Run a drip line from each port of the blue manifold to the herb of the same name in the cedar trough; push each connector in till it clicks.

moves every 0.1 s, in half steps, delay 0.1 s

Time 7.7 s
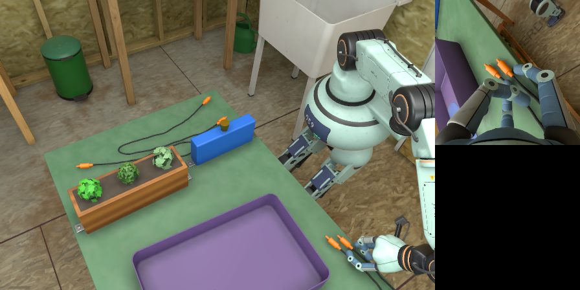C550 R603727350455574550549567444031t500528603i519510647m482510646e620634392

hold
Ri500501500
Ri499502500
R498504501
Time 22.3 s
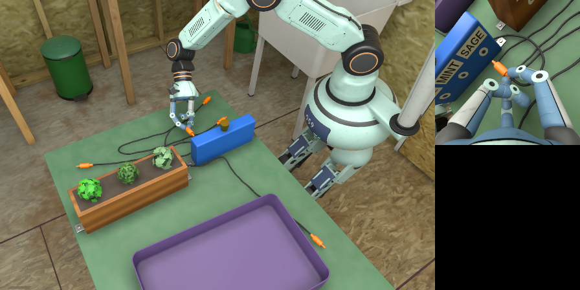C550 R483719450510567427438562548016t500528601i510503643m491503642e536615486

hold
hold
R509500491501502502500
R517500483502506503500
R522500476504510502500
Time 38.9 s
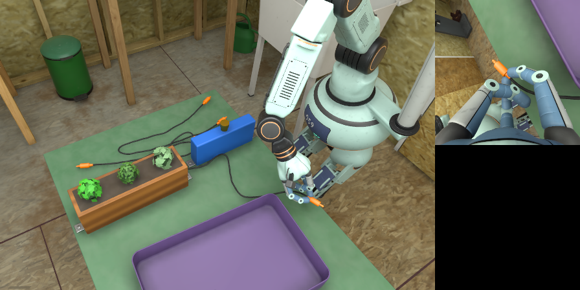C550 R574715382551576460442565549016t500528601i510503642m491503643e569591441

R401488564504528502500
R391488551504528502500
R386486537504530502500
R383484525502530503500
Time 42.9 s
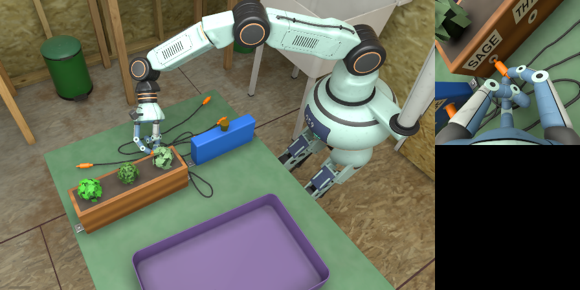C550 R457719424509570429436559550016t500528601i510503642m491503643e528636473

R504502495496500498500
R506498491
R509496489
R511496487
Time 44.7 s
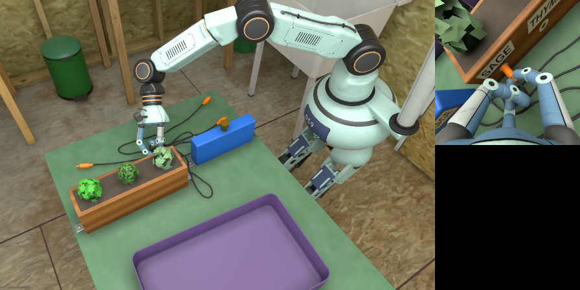C550 R461717419509568428437560549024t500528602i510513644m491512644e530630470

R494510505
R491508509499500498500
R491506511t500500499
R493504510i488499495m511499495
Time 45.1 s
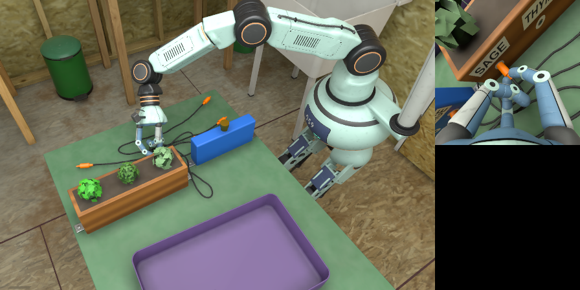C550 R459719420511568427437561548017t500528602i510504642m491503643e528635471

Rt500500501i489501495m511501495
Rt500500501i489502495
Rm511502495
Ri506504499m493504501
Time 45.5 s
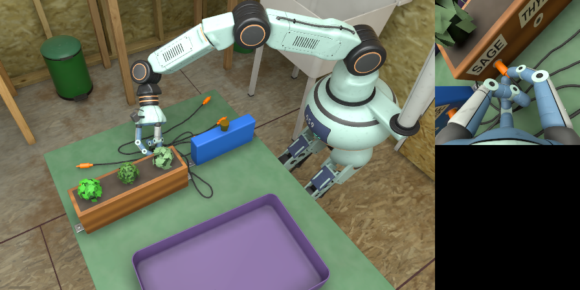C550 R458719421511568427437561548016t500528603i510502642m492502642e528636472

Ri509505499m491505499
Rt500500499i509505499m491505499
Rt500500498i511507500m489507500
Ri504504503m494505503
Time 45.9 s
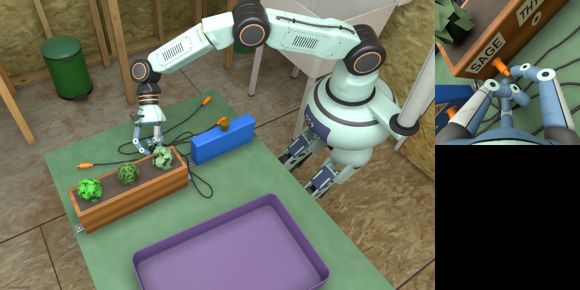C550 R458719422511568427437561548026t500528602i517506641m485506642e528636472

Ri500502504m498503504
Rt500500501i496500504m502501504
Ri497500502
Ri498500501
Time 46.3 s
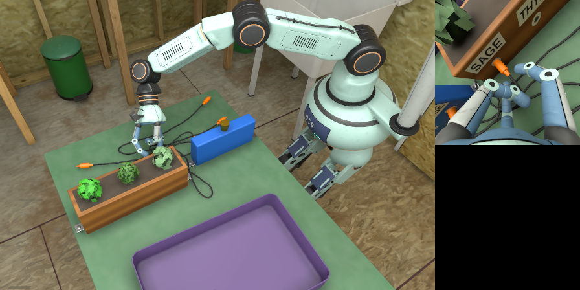C550 R458719422510568427437561548034t500528601i520510645m480511645e528636472

Rt500500501i499500501
hold
hold
R495494513
R493486532
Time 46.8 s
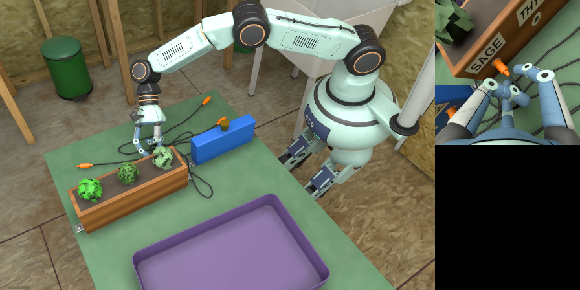C550 R458719422511568427437561548031t500528602i518510646m481510646e528636472

R512476551
R534466562
R556464558
R567470545
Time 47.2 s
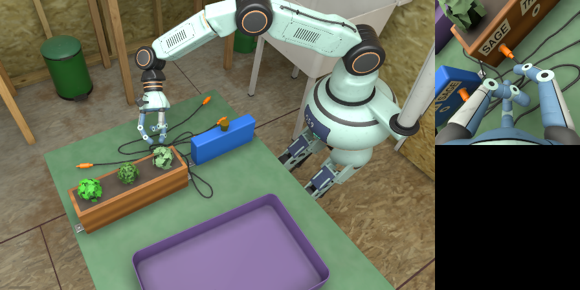C550 R462713434510568427437561548031t500528603i518510646m481510646e530629477

R557478528
R540486518
R520494508
hold
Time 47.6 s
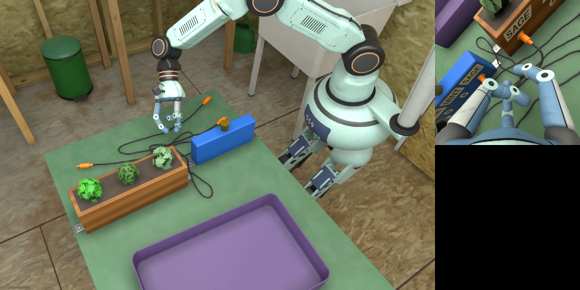C550 R473709439510568427437561548031t500528602i518510646m481510646e536615480

hold
hold
hold
B500498500
B500495501
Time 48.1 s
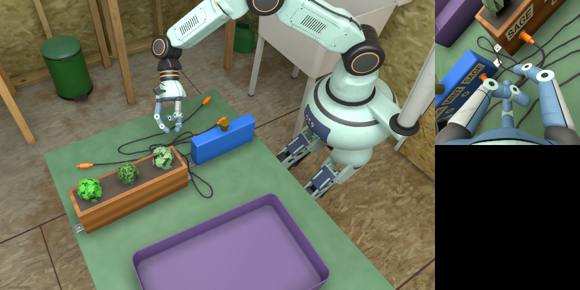C550 R473709439510568427437561548031t500528603i518510646m481510646e536615480

B499491502
B499487503
R501500502 B499483503
B499480504
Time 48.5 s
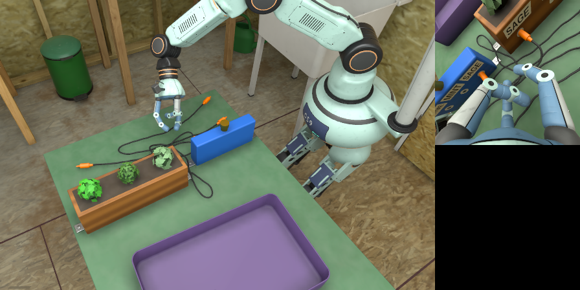C550 R472709442511568427437561548031t500528603i518510646m481510646e535615483

B499478505
B499475505
B499472505
B499469506
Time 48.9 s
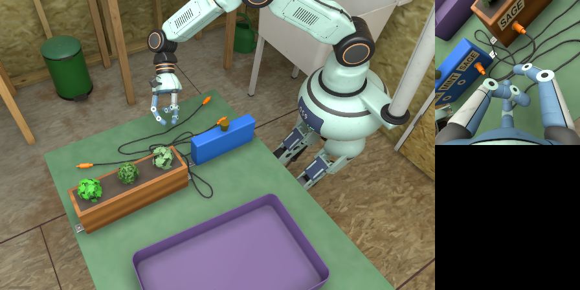C550 R469709449512568428436561547031t500528602i518510646m481510646e531615491

B499467507
B499466507
B499464507
B498463508
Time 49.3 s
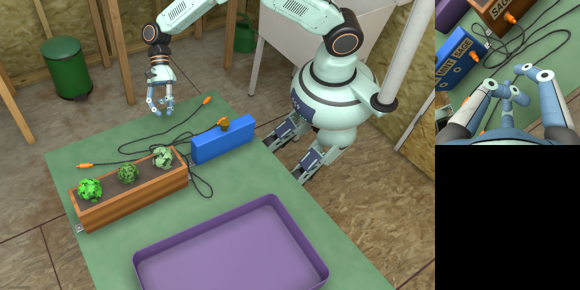C550 R464709459513568428435561546031t500528603i518510646m481510646e525615502

B498462508
B499461508
B499462508
B498462508
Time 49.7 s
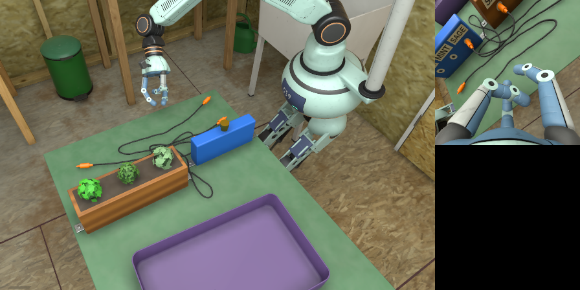C550 R458709471515568428434561544031t500528602i518510646m481510646e518615516

B498463507
B499464507
B499465507
B499467507
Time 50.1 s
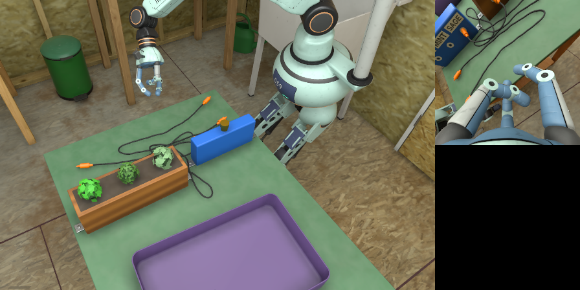C550 R452709483517568428433561543031t500528603i518510646m481510646e511615529

B499469506
B499471506
B499474505
B499476505
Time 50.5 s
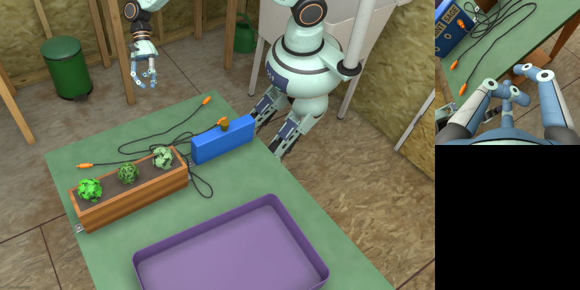C550 R446709493518568429433561541031t500528602i518510646m481510646e504615540

B499480504
B499483504
B499486503
B499490502
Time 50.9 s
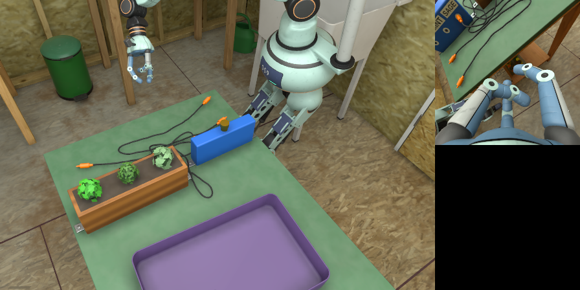C550 R443709499519568429432561540031t500528603i518510646m481510646e500615547

B500494501
hold
B500498502
B501496506
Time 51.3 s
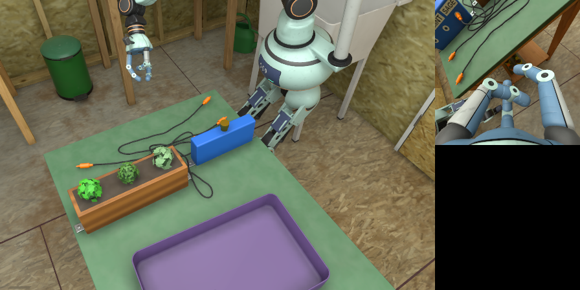C550 R442709501519568429432561540031t500528602i518510646m481510646e499615549

B503493511
B504489515
B505486519
B506483523
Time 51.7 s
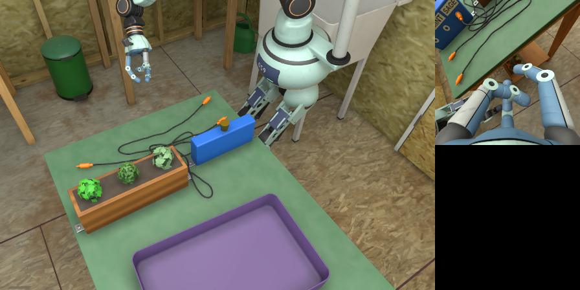C550 R441709499521568430431561538031t500528602i518510646m481510646e497615549

B507481528
B508478531
B509475535
B510473539
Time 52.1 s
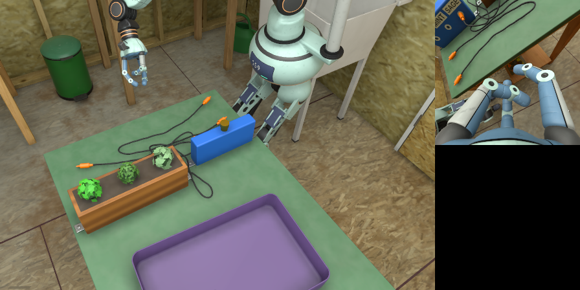C550 R439709494527568432428561532031t500528603i518510646m481510646e491615548

B511471542
B511469545
B512468547
B513466550
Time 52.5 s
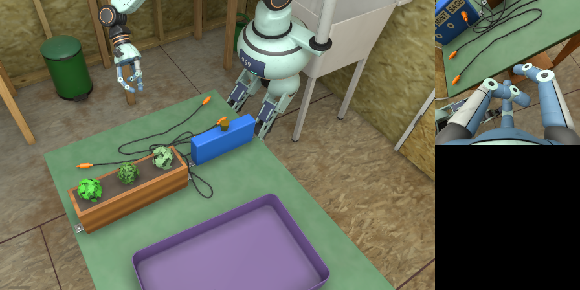C550 R437709485535568436424561523031t500528602i518510646m481510646e482615546

B514464552
B514463553
B515463554
B515463555
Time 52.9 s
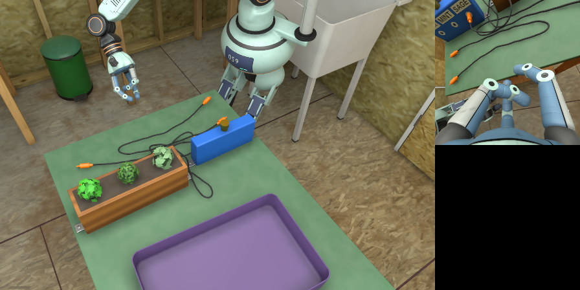C550 R437709475545568442422561511031t500528603i518510646m481510646e471615541

B515462555
B515461556
B515461556
B515463555
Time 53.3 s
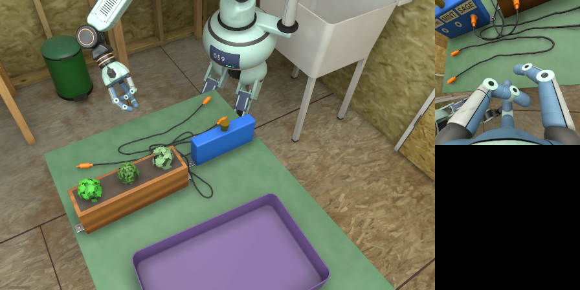C550 R438709464553568449421561499031t500528602i518510646m481510646e461615534

B515463554
B514464552
B513465551
B512467549
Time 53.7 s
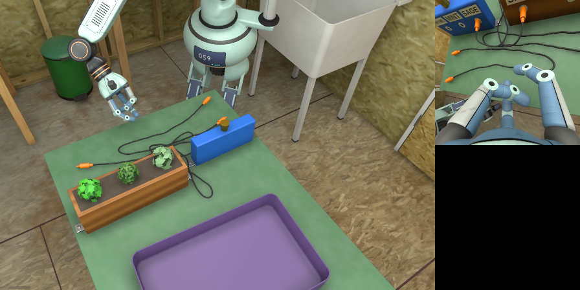C550 R441709452562568460422561484031t500528603i518510646m481510646e452615526

B512468547
B512470543
B511471540
B510473538
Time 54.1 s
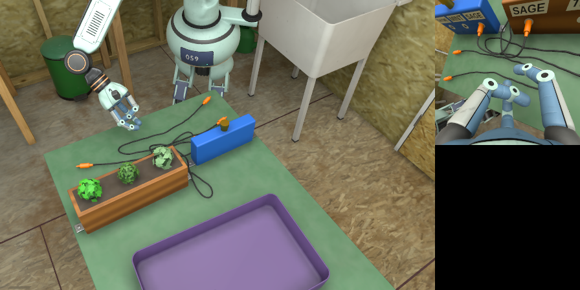C550 R445709443567568469425561474031t500528603i518510646m481510646e445615518

B509476535
B508479531
B506482527
B505484523
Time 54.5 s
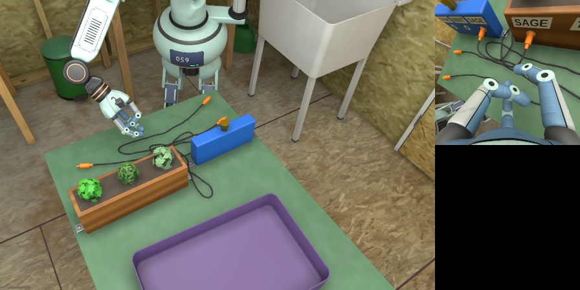C550 R449709437570568477429561466031t500528602i518510646m481510646e441615511

B504487518
B504490514
B503494509
B501497505
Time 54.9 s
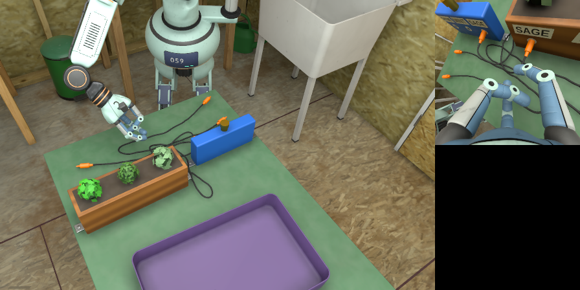C550 R451709433571568481431561462031t500528603i518510646m481510646e439615507

hold
hold
hold
hold
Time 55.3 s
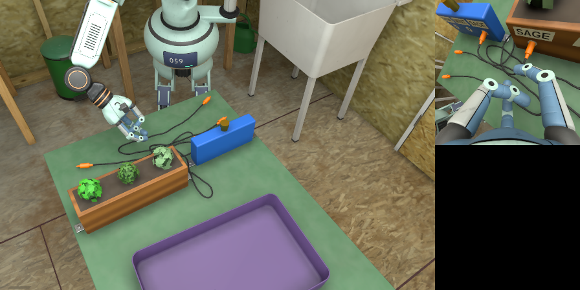C550 R452709433571568481431561461031t500528602i518510646m481510646e439615507

hold
hold
hold
R514500509503500500500
R534500520508502501500
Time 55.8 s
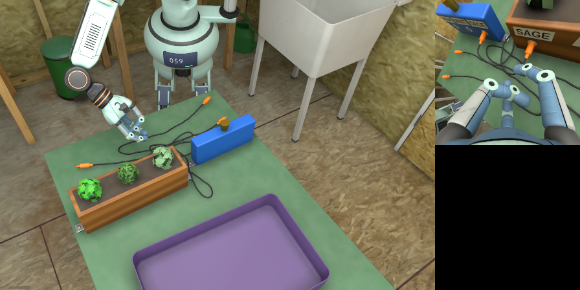C550 R452709433571568481431561461031t500528603i518510646m481510646e439615507

R560498536516504501500
R581498548521506502500
R594496556524506503500
R598498560525506504500
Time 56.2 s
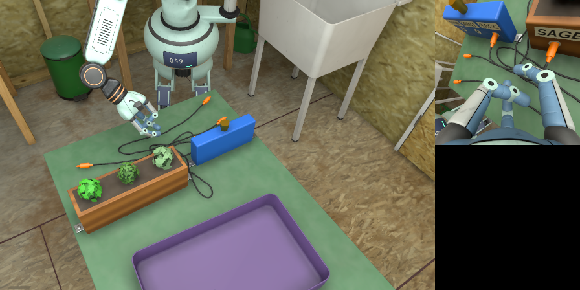C550 R464709440570570486430564470031t500528603i518510646m481510646e445608509

R598500560525506504500
R599502562524506503500
R596508562523506501500
R590516561521504502500
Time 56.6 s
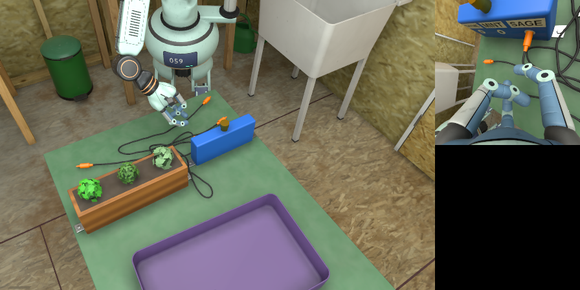C550 R485709454568573496427567485031t500528602i518510646m481510646e457599513

R572530549517504503500
R553540536511502502500
R531538522
R511526509
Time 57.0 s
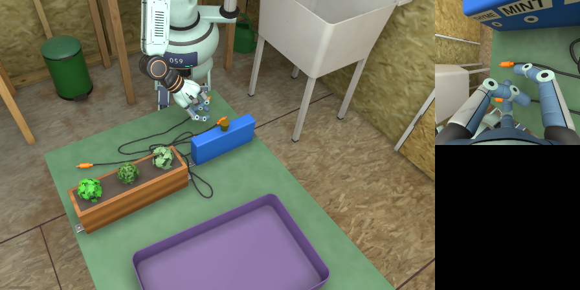C550 R502715465566575503425567496031t500528603i518510646m481510646e465598513

R502512503
hold
hold
hold
R508506501
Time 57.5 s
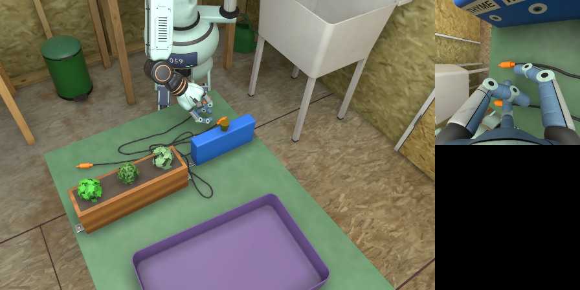C550 R503719466567575504426567496031t500528602i518510646m481510646e466600511

R518512502
R526516501500498500500
R527520500
R524524500499498498500
